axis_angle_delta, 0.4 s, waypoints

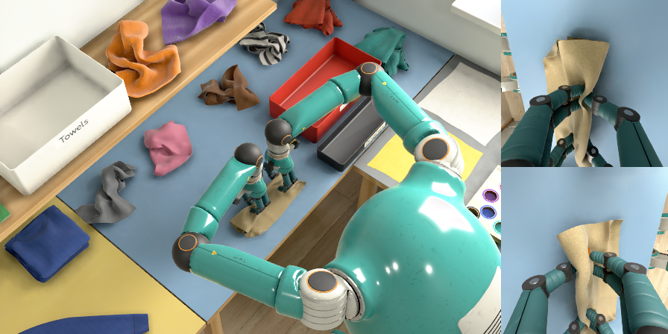R 469 -82 30, -1 0 -100, -100 0 1, 13, tips 0 -15 144, 12 16 146, -12 16 146. L 472 28 36, -2 -1 -100, 100 1 -2, 0, tips 0 6 143, 12 -8 146, -12 -8 145. Base. Camera -197 725 1614, 40 -41 -82, -76 -65 -4

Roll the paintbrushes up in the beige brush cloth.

right position: 0.0 0.0 -0.2; gripper: 2.1; thumb: 0.0 -0.6 0.1; index: 0.0 0.4 0.1; middle: 0.0 0.4 0.1
left position: 0.0 0.0 -0.2; rotation: 0.90 0.42 0.10 0.1; thumb: 0.0 -0.4 -0.1; index: 0.0 0.4 -0.1; middle: 0.0 0.3 -0.1
base: 0.0 0.0 0.0
